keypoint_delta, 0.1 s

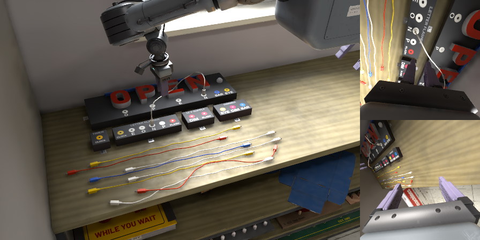R 636 658 1193, -53 85 -5, 84 53 12, 94. L -69 762 1154, 6 100 7, -44 -4 90, 25. Base. Camera 897, 0 62 79, 100 0 0

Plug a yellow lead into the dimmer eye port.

R500500500 L478502469470501481465499479
